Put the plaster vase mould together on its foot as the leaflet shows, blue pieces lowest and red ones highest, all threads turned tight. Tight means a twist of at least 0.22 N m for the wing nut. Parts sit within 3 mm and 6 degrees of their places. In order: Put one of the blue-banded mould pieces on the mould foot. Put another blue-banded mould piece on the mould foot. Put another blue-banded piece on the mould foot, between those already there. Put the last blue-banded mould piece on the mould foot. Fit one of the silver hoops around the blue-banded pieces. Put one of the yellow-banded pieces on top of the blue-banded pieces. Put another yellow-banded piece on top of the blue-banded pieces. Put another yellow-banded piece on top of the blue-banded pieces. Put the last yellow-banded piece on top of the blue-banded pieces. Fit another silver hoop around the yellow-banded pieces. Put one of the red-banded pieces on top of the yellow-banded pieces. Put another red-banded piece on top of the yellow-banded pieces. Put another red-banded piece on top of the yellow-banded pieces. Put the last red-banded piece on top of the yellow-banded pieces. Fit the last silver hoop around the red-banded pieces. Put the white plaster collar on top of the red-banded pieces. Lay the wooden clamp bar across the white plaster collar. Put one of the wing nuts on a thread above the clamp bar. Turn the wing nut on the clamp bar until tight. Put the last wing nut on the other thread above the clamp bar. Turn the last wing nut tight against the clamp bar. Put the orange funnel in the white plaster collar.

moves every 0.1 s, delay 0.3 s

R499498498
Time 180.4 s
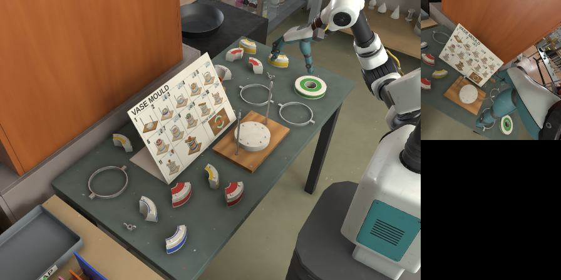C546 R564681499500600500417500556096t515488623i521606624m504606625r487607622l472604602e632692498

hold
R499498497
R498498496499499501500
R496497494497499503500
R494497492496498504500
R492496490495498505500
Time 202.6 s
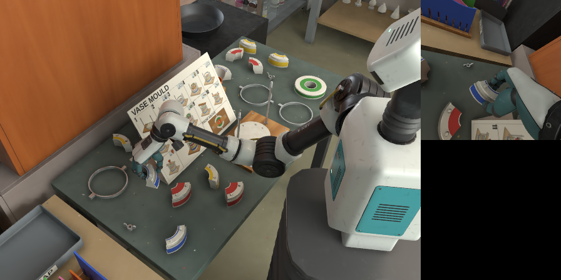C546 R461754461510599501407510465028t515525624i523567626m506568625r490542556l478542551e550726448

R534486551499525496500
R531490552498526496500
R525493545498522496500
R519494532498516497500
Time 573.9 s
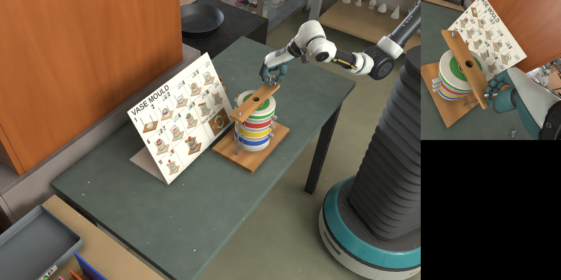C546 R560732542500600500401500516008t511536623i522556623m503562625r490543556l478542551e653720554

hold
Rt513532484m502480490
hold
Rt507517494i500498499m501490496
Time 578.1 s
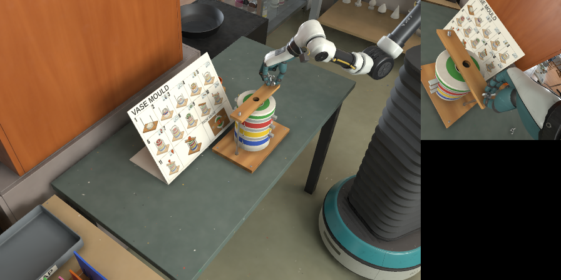C546 R560732543500600500401500516013t515534625i524561626m507563625r490540566l479539560e653720554

R502499500500501500500t505533484i496484493r500500497
R502499500500510500500r500500497l501500497
R502499500501520500500i497484493l500500498
R502499500501530500500r500500497l500500498
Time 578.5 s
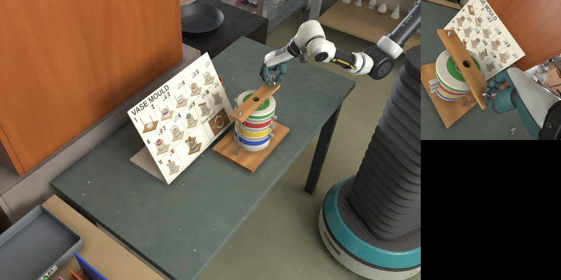C546 R559732543500600500401500516008t514535624i524556625m508560625r490540563l479539557e653720554

R502499500500537500500t508533484l500500498
R502499501500542500500i496487494m496480490r500501497l500501498
R503499501500545500500
R504500503501547499500t516532484i497493497m497479491l500501498
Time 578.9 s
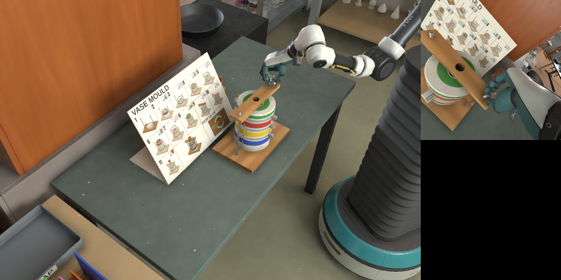C546 R559732542500600500413500549007t509536623i525553624m509562625r490540559l479540554e652717548

R506500506501548499500t511531485i499498499r499501498
R508500505500549499500
R508500504500548499500t513532485i499497499m498476490r500501499l500501499
R508501504500542498500
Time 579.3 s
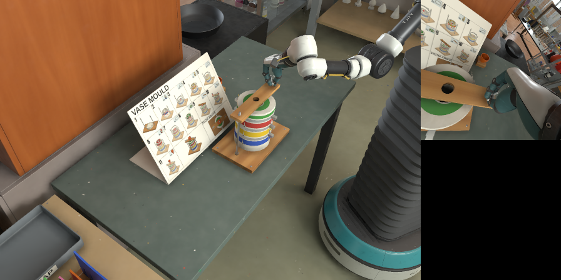C546 R558732541499600500456500590002t506537623i521543620m507565626r490541557l478541552e644707542

R510501503500533497500t515529488i500499500r500501500
R513501501500520497500t517522491m499478490
Rt519524490m500479490
hold
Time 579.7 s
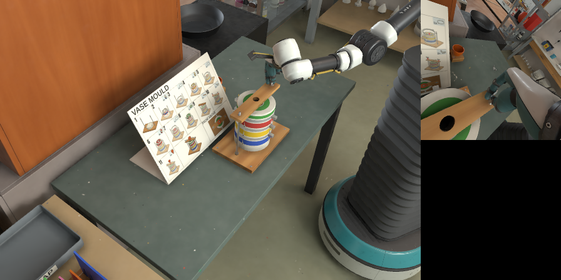C546 R556732543497600500503500600000t500544619i520540619m506563627r490542556l478542551e636694541

R511502499t515525488i500499500
hold
hold
Rt512519490i500502500m493480490l500500501
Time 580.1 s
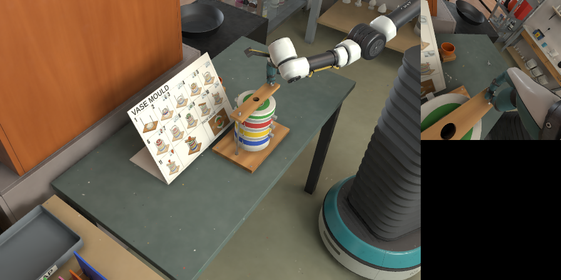C546 R557732542498600499514501599000t505545621i521541619m512563627r490543556l478542551e633688540

Rt511504498i502513504m494489494r500499502l500500503
Rt507486503i502520506m495500497r500498507l501498506
Rt506480504i502522505m497505498r500498508l501498507
Rt508478504i502518503m496506498
Rt510476504m496506499r500500504l500499503
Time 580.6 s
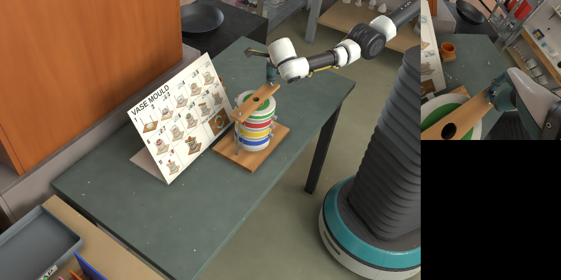C546 R557732543498600500514501599000t504545620i521547621m511564627r490542557l478542552e633688540

Rt512476503m497502499
Rt510475503m499500500
Rt509473503
Rt508479502
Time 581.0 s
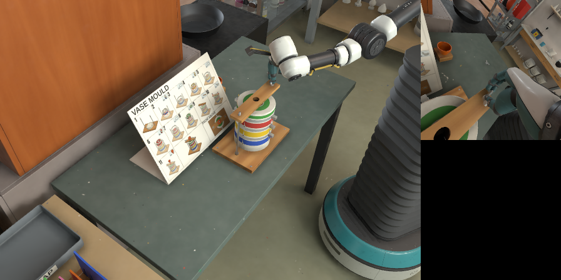C546 R560731544499600500515501599018t513536621i524568625m507570625r490540565l478539559e633689541

Rt500499501
Rt494511501
Rt494509500i500498500m500499500
Rt496521497i499491498m500491498r500500498l501500499
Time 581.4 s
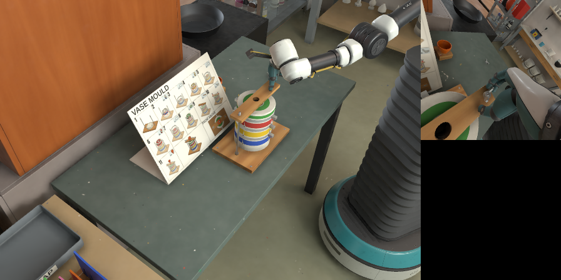C546 R559732542500600500515500599045t522510624i524570625m506570625r490540566l478539559e633688540

Rt500532491i498486496m500486495r500500497l501500497
R501498500t501527493i498489497m500489496
R501489501t500515496i499492499m500494499r500500497l501501497
R500481502t500507499i500495500m500499501l501500499
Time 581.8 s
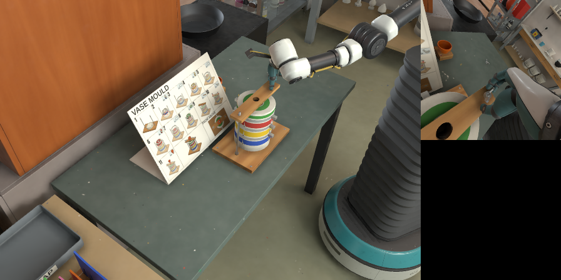C546 R559732542500600500515500599027t516523624i523564625m506565624r490540565l479539559e633688540

R496476505500496501500t500502499i500498499m500499500r500500501l500500501
R491477510500492503500t503500500i500501499m500502499
R483487516500486503500t504499500i500505500m500503499
R478497519500480503500i500507501m500507501r500500501l500500501
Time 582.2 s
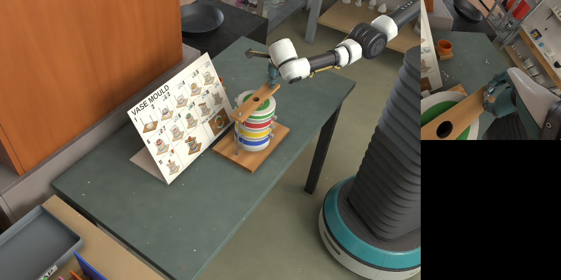C546 R559730542501600500515500599020t512525624i523560625m506560623r490540562l479539556e632687540

R475503522499476504500t499498500i500506501m500507502r500500502l500500502
R477507526498473504500t499499501i501505501m500507503
R479511532496470503500t499499501i501504501
R483516537495468502500
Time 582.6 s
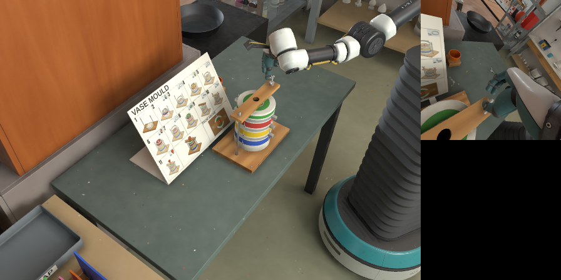C546 R552726549497600499493501600025t516525624i523565624m506564623r490540564l479539558e632692545

R490521543495467500500t500499500m500501500
R498525545495466498500
R505529546496466496500
R509530544497466496500
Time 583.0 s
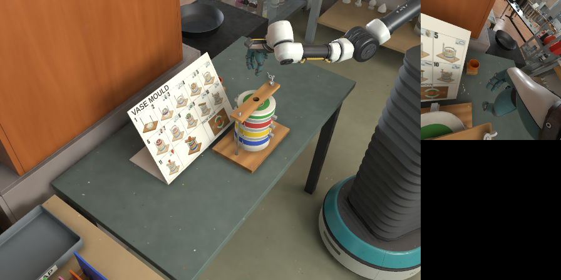C546 R543731560495600493458505591031t515524625i524570625m506569625r490540565l479539559e634701555

R510530542499466497500
R510529539501466499500
R508527535502466501500
R506524531502466504500
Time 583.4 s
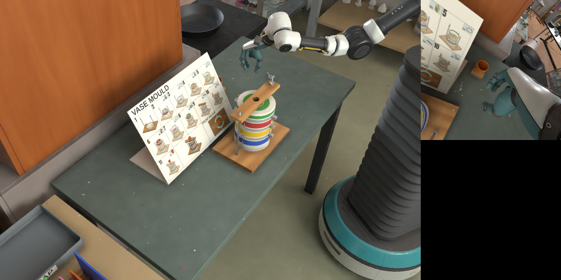C546 R545744580506599487419513557032t515523624i524570626m506570625r490540566l479539559e641714582

R507520527501466506500
R510519527501467506500
R516518528501468506500
R522516528500469506500
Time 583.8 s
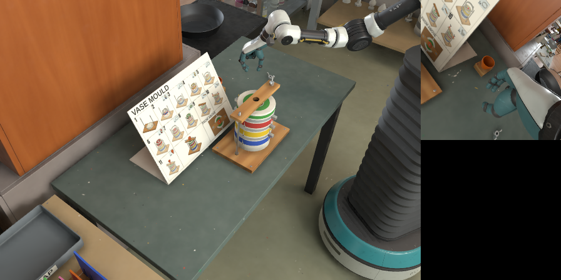C546 R547755594509599493401509513032t515523624i524570626m506570625r490540566l479539559e648717600

R529515528500470504500
R533513528501471503500
R535513528501472502500
R536513528501474502500
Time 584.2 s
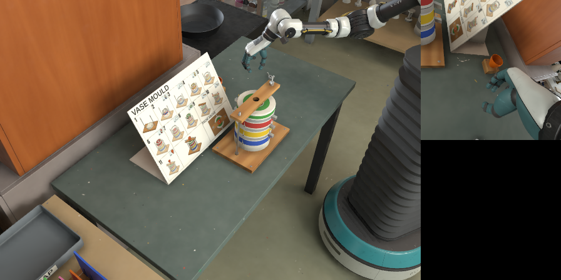C546 R553763605503600497405502469032t515523624i524570626m506570625r490540566l479539559e656714619

R532511525500478501500
R527508520500482500500
R516504511500489500500
R507500503500495500500
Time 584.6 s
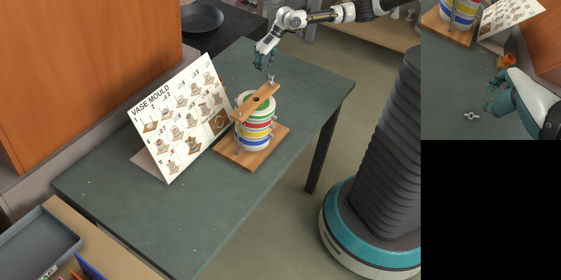C546 R567769617500600500422500437032t515523624i524570626m506570625r490540566l479539559e663705634

R501498499
hold
hold
hold
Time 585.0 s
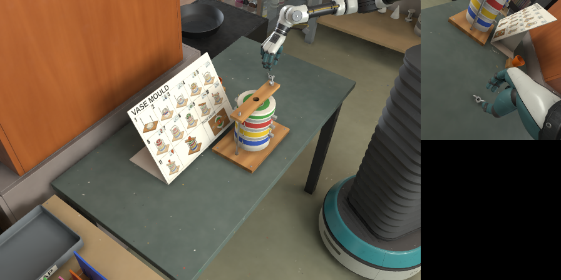C546 R572771621499600499432499427032t515523624i524570626m506570625r490540566l479539559e664703637

R502511499501500500500
R502524499
R501530499
R500527499
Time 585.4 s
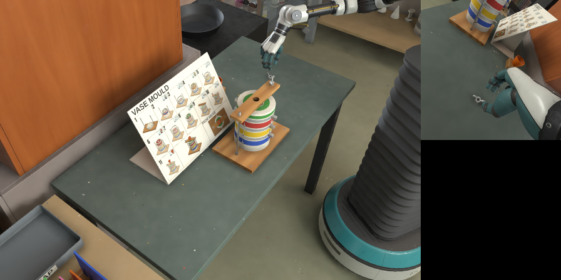C546 R572771621500600500432499427032t515523624i524570626m506570625r490540566l479539559e664703636

R501521499501500500500
R501516499
R501507499
R501501499
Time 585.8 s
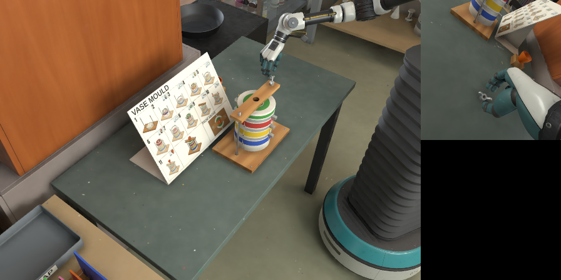C546 R572783621500600500432500427032t515523624i524570626m506570625r490540566l479539559e661710628

hold
Rt500505500i500495500m500495500
hold
Rt500505500i500494500
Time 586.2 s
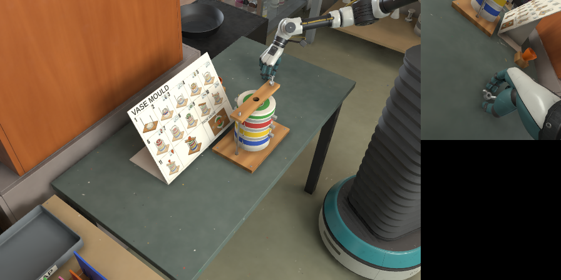C546 R572786621500600501432500427032t515523624i524570625m506570625r490540566l479539559e661711627

Rt500505500i500494500m500495500
Rt500504500i500494500m500495500
Rt500504500i500493500
Rt500504500i499493499m500495500
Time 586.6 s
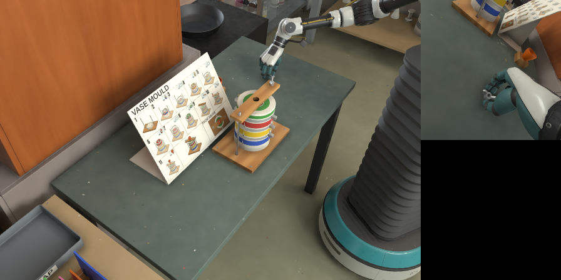C546 R572786621500600500432500427021t515529624i524565626m506564625r490540566l479539559e661710627

Rt500504500i499493499m500495500
Rt499500500i499498499
Rt500506498i499497499m500499499
Rt501514495i499494497m500496497r500500498l500500498
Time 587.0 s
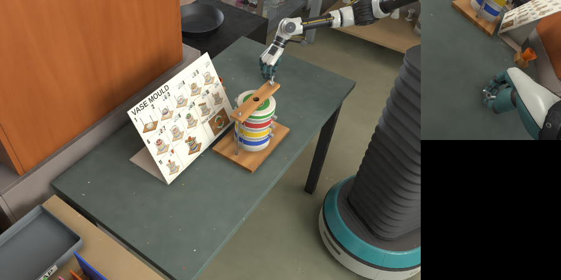C546 R572786621500600501432500427012t515532625i524558626m506559626r490540566l479539559e661710627

Rt502521493i498490497m500493496r500500497l501500497
Rt502520493m500491496
Ri498490497r500500497l501501497
Rr500500497
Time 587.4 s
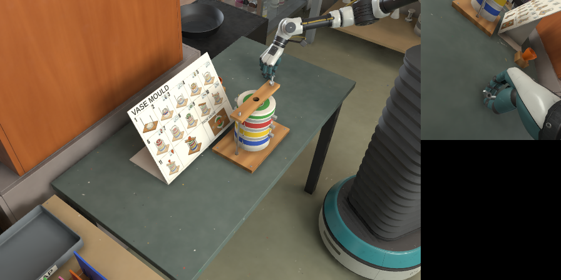C546 R572786622500600501432500427010t515533624i524558625m506559625r490540565l478539558e661710627

Rl500500498
Rt504518493r500500497l500500498
hold
R501493499
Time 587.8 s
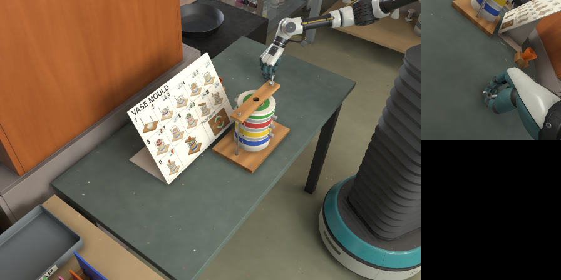C546 R572786621500600501432500427009t514534624i524557626m506559625r490540560l479540554e661710627

R501483499t504518494m499490495r500501498l500501498
R500467500
R500451500
R501439499i498490496m500491496r499501499l500501499
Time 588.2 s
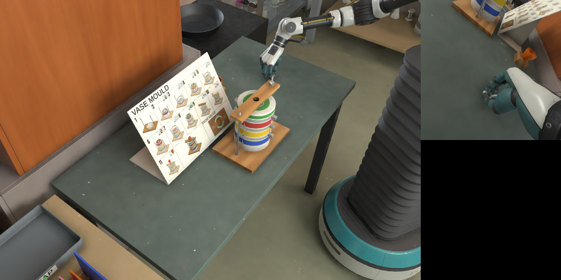C546 R572784621500600501432501427009t515535624i524557626m506559625r491540558l479540553e662710628

R501432499
R501436498
R501448498r500502499
R501467497
